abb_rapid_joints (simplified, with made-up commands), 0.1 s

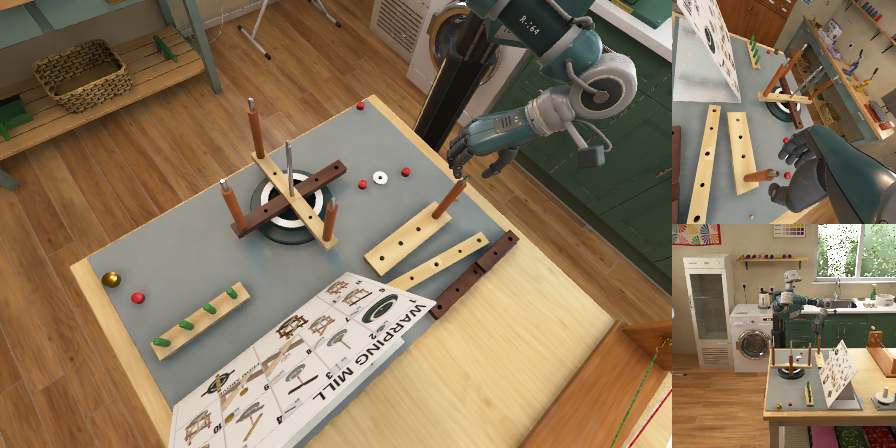R joints 123 28 -118 95 101 -103 146, 532 -141 229, 0 12 -99, 0 -99 -12, 36, tips 15 22 125, 21 72 126, 4 72 126, -13 73 122, -28 75 109. Torso joints 718. Base. Camera 909 -408 726, -42 3 -91, -10 99 9
MoveAbsJ [122.6,28.1,-118.3,94.7,101.3,-103.0,146.3], v10, fine, tool0;
g_MoveTo 35.7;
Set_thumb [15.2,21.6,124.6];
Set_index [20.9,72.3,125.8];
Set_middle [3.7,72.4,125.7];
Set_ring [-12.6,72.7,121.6];
Set_little [-27.7,74.8,109.3];
Set_torso [717.8];
Set_base [0.0,0.0,0.0];

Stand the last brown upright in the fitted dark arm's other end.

MoveAbsJ [122.2,28.1,-118.4,94.8,101.0,-102.7,146.4], v20, fine, tool0;
g_MoveTo 35.6;
Set_thumb [15.4,21.7,124.6];
Set_index [20.8,71.5,125.8];
Set_middle [3.8,71.6,125.6];
Set_ring [-12.6,73.4,121.6];
Set_little [-27.6,74.7,109.3];
Set_base [0.0,0.1,0.0];
